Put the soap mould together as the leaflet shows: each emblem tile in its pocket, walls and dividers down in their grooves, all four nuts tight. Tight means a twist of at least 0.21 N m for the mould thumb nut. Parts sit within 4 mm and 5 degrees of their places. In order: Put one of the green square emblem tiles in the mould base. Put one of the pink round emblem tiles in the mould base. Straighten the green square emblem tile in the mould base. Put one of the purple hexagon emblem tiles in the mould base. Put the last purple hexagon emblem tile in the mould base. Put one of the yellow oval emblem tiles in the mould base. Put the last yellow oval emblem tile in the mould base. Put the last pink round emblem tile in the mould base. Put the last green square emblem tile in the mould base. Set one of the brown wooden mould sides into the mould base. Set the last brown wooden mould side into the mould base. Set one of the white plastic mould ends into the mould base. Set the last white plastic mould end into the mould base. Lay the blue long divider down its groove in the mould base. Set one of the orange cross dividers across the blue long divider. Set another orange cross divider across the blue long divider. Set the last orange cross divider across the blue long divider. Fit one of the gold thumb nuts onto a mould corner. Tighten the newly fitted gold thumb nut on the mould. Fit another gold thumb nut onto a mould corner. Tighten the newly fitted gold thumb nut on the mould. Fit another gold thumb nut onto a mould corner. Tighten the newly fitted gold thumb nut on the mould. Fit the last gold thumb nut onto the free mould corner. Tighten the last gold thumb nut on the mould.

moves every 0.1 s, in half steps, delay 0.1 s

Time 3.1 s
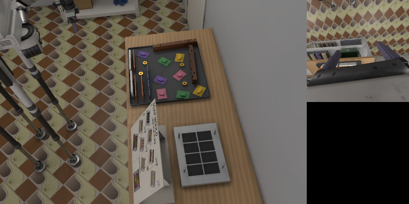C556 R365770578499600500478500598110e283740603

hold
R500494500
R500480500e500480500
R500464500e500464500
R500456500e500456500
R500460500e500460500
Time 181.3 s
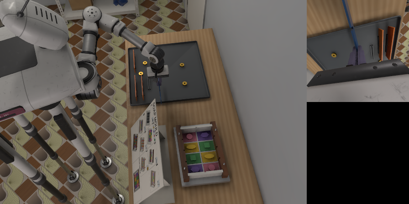C556 R488805483500600500400500492003e411715524

R559500408
R557500407
R555500407
R553500406
R553500406
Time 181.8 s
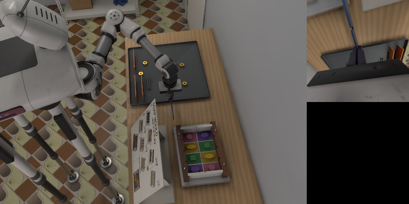C556 R504805459499600500400499492003e439717519

R553500406
R551498405
R551498405
R549498405
R549500405
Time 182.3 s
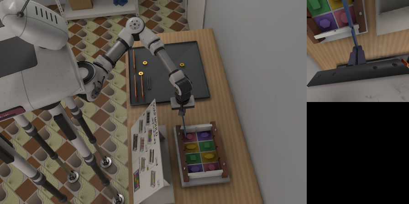C556 R517805433499600501400499492003e465720505

R547500404
R546500404
R545498405
R541498410
R535500421
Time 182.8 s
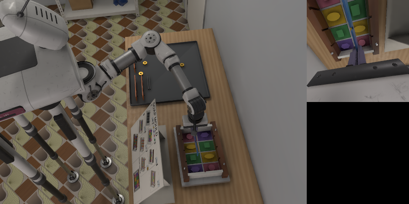C556 R530805408499600501400499492003e483723485

R529502434
R522508453
R515516467
R508520482
R503516492
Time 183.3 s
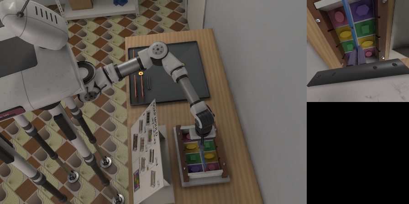C556 R536808394499600501400499492003e492727470

R501508498500500500500
hold
R500500500
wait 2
R500504500502500501500
R502508501504500501500
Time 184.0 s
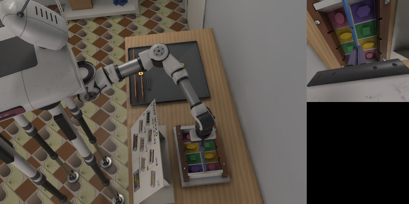C556 R536810393499600501400499492003e492729469

R502510501506500502500
R500508500
R499508497503500499500
R501506498
R501504498500500500500
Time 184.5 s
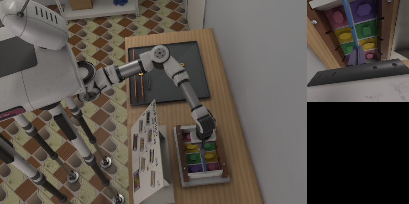C556 R536812393499600504400499492003e493729467

R501502498
R499502497498500499500
R500504500496500499500
R499504502496500501500
R499504502496500501500
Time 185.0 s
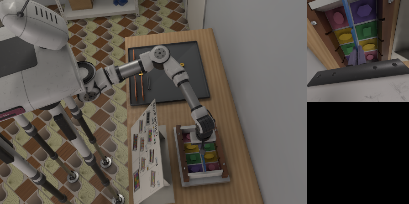C556 R536813393499600503400500492003e493730467

R500504500
R500506500498500499500
R501506503
R501504503
hold
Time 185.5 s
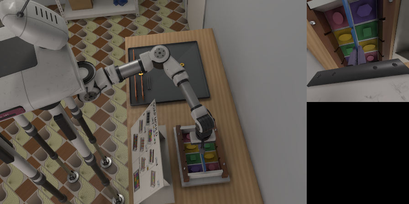C556 R536814393499600501400499492003e493731468

hold
R500506500
R500510500
R500516500
R500518500
R498520499
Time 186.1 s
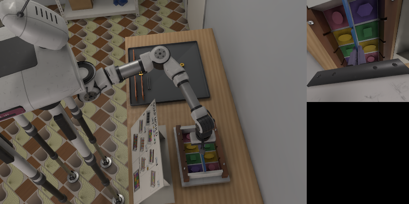C556 R537816393499600501400499492003e493732468

R498520499
R500520500
R500520500
R500516500
R500512500
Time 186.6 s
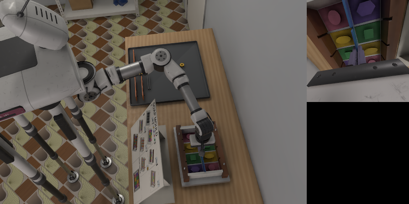C556 R536822393499600501400499492003e494735468

R500508500
R500506500
R500504500
hold
hold
R500500500
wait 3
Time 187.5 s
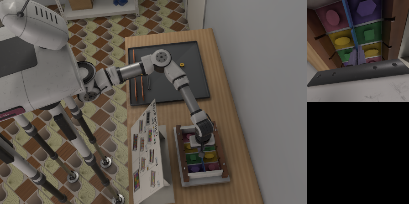C556 R536824393499600501400499492003e494736467

R500500500500500500514
R500500500500500500510
hold
hold
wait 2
R500498500
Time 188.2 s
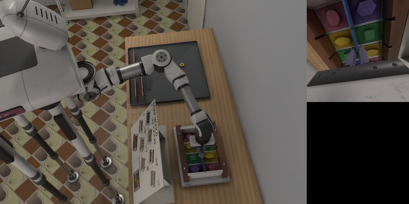C556 R536824393499600501400499492013e494736467

R500492500
R499480502
R499460502
R496448507500500500504
R490452518
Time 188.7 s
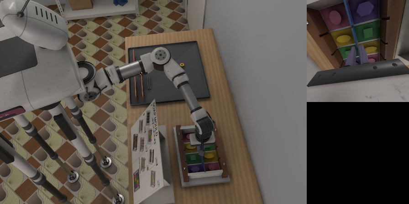C556 R536818393499600500400499492013e493734468

R483468537
R474484557
R463496576
R456502591
R452502598
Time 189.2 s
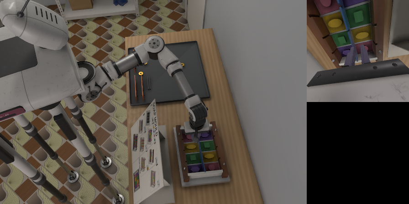C556 R529812408500600500400500492017e487728480

R451500600
R451500600
R451500600
R451502600
R449502599
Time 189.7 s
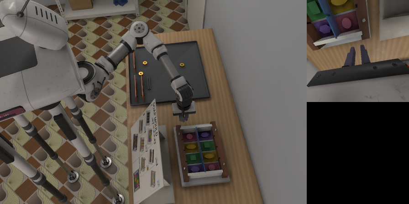C556 R518812432500600500400500492017e469723502

R447500598
R447500598
R446500598
R442500594
R439500593
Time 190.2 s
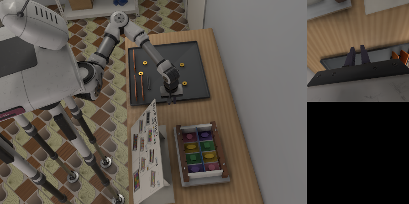C556 R502812461500600500400499492017e444720518

R437500591
R434500589
R429502586
R424502582e380514510
R421500577502500501500e373522505
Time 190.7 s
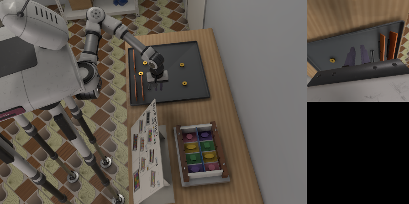C556 R484812485500600500400500492017e414716524

R415500570
R412500561
R412504548
R418510536
R431520523
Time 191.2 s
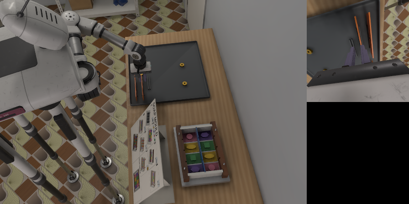C556 R463812500500600500400500492017e383718521

R449534512
R467540504
R482530502
R493516502
R497508501
